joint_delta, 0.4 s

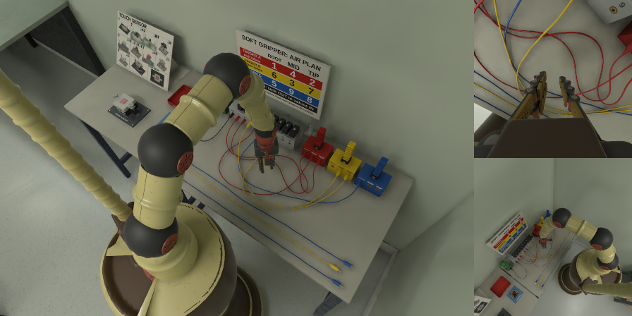R joints -21 36 40 87 -1 17 -38, 526 186 933, 1 0 -100, 86 -51 1, 27. Torso joints 467. Base. Camera 109 -364 2135, 24 47 -85, 81 -57 -9

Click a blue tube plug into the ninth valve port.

R376481520531521470455500
